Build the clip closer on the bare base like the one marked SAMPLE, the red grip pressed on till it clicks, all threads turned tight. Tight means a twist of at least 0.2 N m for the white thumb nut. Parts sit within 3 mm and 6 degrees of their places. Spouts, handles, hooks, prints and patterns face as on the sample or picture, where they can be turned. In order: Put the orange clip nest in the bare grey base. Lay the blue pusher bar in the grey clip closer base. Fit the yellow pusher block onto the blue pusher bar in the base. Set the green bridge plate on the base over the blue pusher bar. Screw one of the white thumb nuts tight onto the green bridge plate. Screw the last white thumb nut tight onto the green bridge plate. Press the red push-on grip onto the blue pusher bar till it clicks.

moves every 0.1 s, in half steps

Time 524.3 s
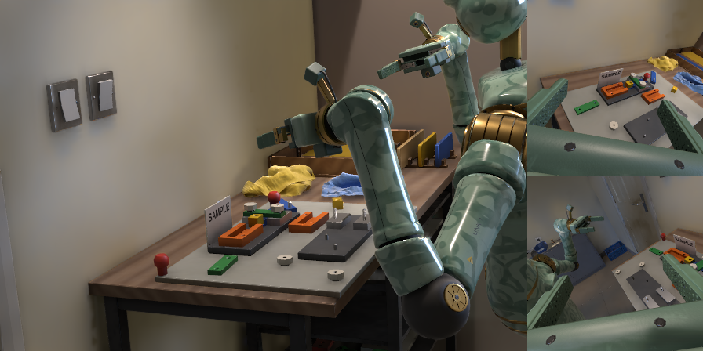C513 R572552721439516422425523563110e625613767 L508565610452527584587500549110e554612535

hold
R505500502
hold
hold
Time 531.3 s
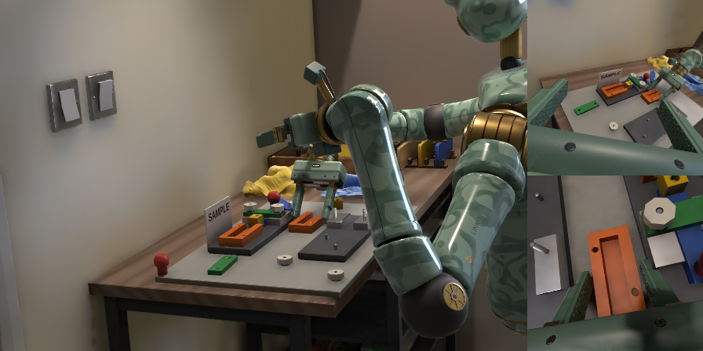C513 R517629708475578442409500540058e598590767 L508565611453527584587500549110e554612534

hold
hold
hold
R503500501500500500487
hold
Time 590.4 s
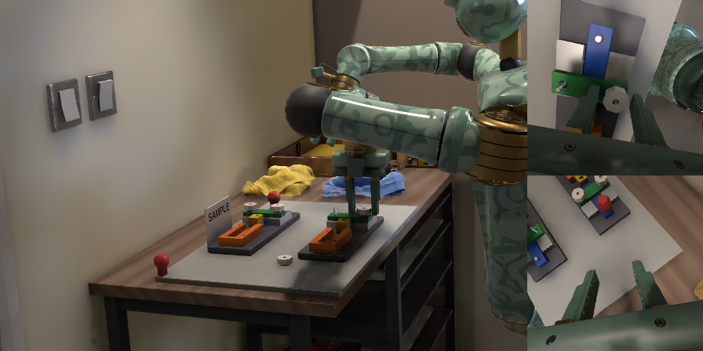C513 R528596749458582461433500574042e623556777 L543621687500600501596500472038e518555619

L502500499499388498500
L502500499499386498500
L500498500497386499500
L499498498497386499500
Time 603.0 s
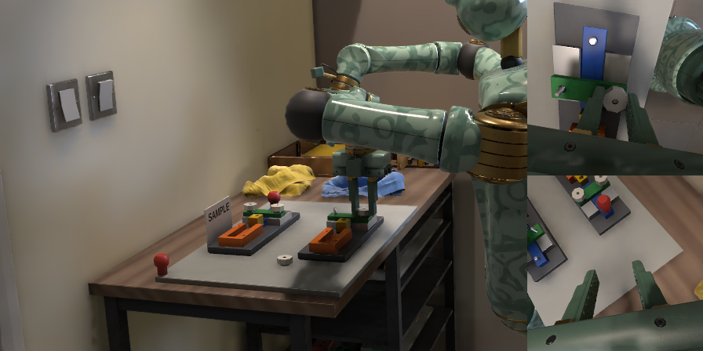C513 R528596749458582461433500574042e623555777 L543621687500600501584500446026e518557619

L502498499503614501500e502488499
L502498499503614501500
L502498499503614501500
L502498499503614501500
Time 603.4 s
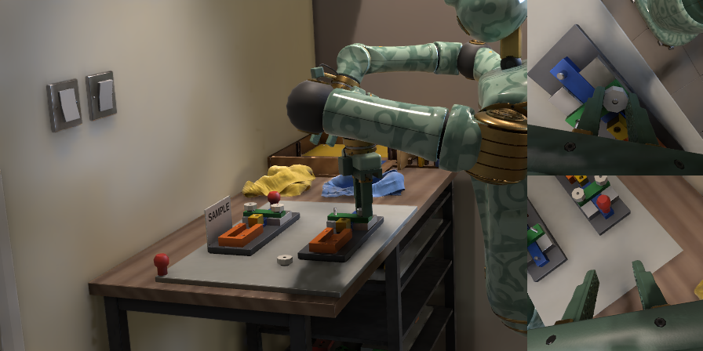C513 R528596749458582461433500574042e623555777 L543621687500600500517500401026e519554620

L502498499504614501500
L502498499504614501500
L501498497504614501500
L501498497503610501500
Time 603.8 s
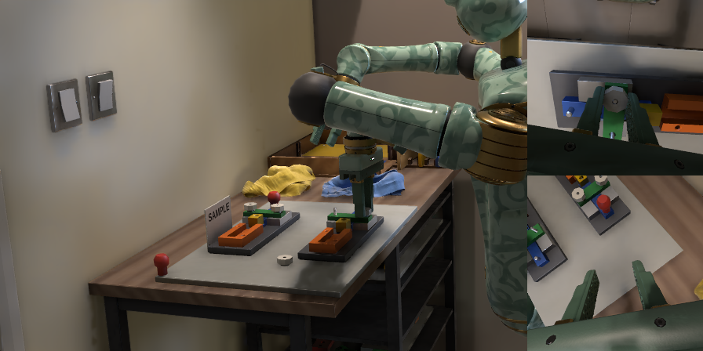C513 R528596749458582461433500574042e623555777 L543621687500600501440501420026e520551620

L502498499498458501500
hold
hold
hold
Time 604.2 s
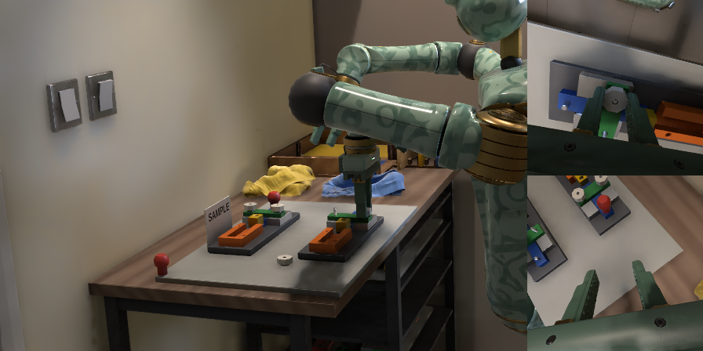C513 R528596749458582461433500574042e623555777 L543621687500600500463500407026e520551620

hold
L502498499500512500500
L502498499500524500500
L502498499500520500500
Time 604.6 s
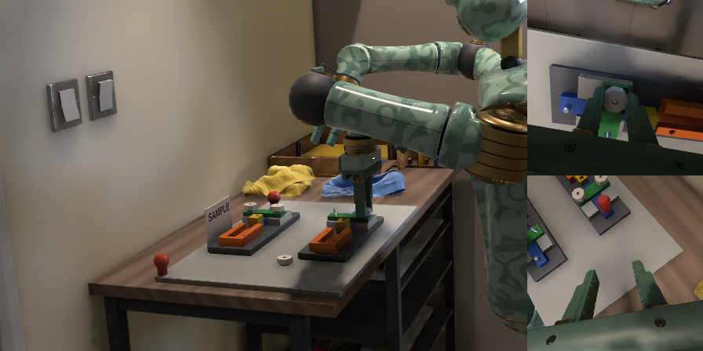C513 R528596749458582461433500574042e623555777 L543621687500600500455500411026e520550620

hold
hold
L502498499500504500521
hold
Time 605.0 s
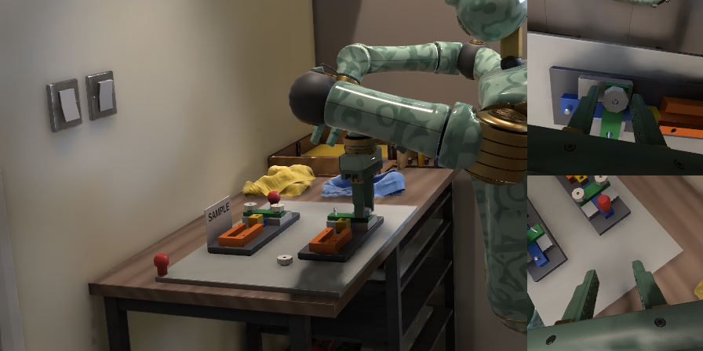C513 R528596749458582461433500574042e623555777 L543621687500600500453500412047e520550620

hold
L499500498
hold
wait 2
R518494502 L502482499500494500504
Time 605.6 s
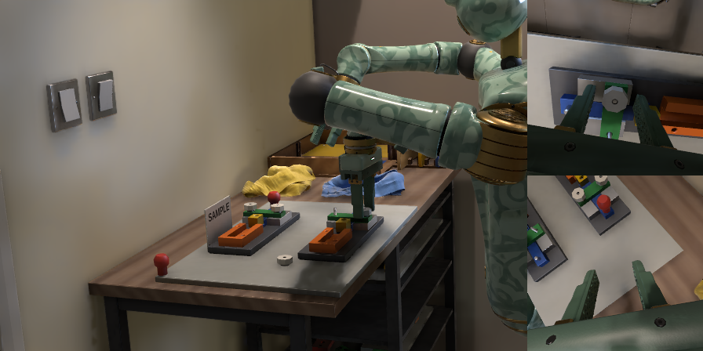C513 R528596749458582461433500574042e623555777 L543621687500600500453500412047e520550620

R539486507 L500464500500486500500
R564478511 L499458498500468500500
R577478512 L499462496500450500500
R565490510 L489472487500432500500
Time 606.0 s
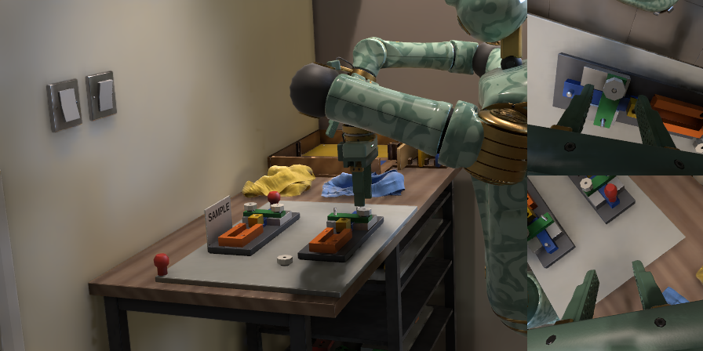C513 R539593752457582462433500574042e634557778 L543613687500600501473501404051e521547619

R548504508 L479482478498418501500
R525516504 L470492470498414501500
R509522501 L469500467500414500500
R502516499 L466502464500414500500
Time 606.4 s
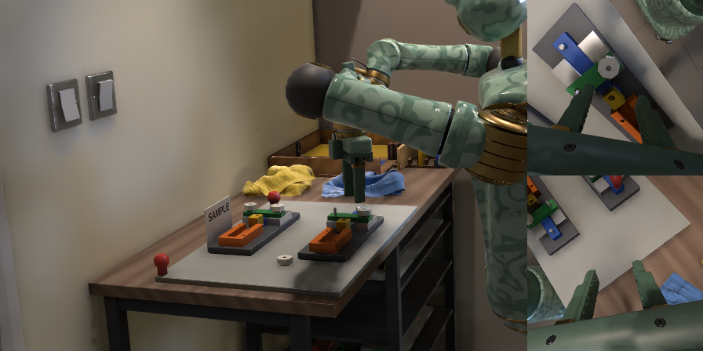C513 R545595753457582461433500574042e640560779 L537611681500600500533500406051e518546612

L466502464498414501500
L468502465498414501500e486516462
L468502465500414500500
L465502464500414500500
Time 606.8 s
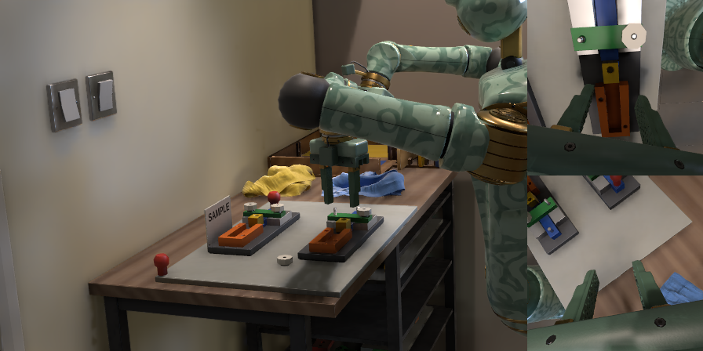C513 R545596753458582461433500574042e641560779 L530612674500600500583500444051e515549603

L465502464498414501500
L468502465498412501500
L468502465498412501500
L465502464500414500500
